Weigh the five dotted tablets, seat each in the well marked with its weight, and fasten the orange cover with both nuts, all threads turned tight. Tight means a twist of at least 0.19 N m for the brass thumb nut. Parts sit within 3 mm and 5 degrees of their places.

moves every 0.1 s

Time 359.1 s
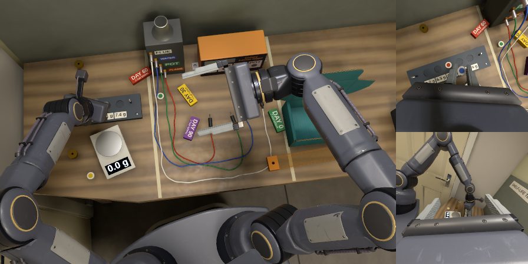C574 R494685316404517479473457586110e576650258 L428760341513589543596500472021e418660256

L509506446e495487466
L508513449500502500500
L507517457500502500500
L505517472
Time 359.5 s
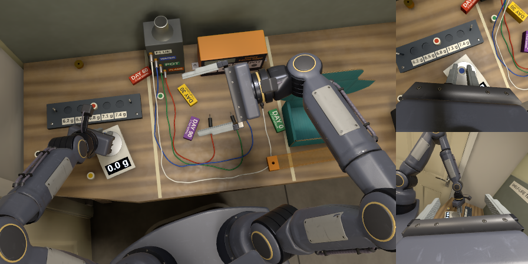C574 R494685315404517479473457586110e576650258 L432766322514589543595500469021e417656245

L503515485499501499500
L501510493
L500505496
hold
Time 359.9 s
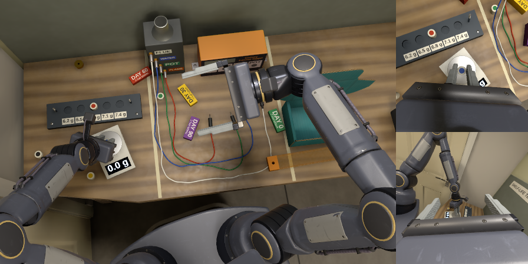C574 R494685316404517479473457586110e575650258 L432770319515589542595499468021e416657245

hold
hold
L501502500
L502504501
L501505500
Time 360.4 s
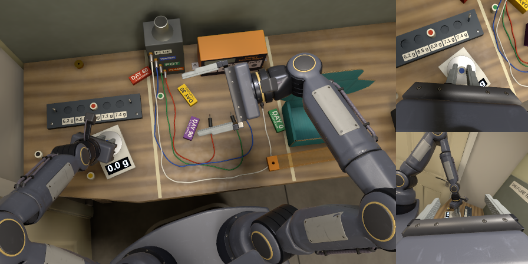C574 R494685316404517479473457586110e576650258 L432771319515589542595499468021e416657247

L500504500
L500503499
L500501499500500501515
hold
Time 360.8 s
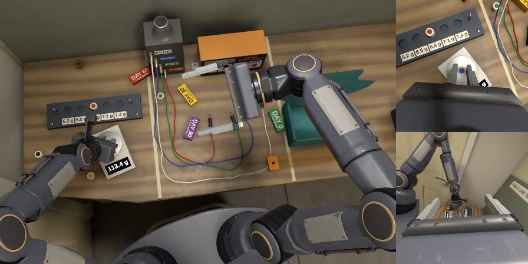C574 R494685316404517479473457586110e576650258 L432772319515589542595500468021e416658248

hold
hold
hold
hold
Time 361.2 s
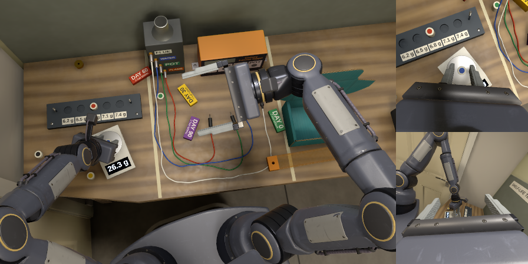C574 R494685316404517479473457586110e576650258 L432773319514590542595500468036e416657248

hold
hold
hold
hold
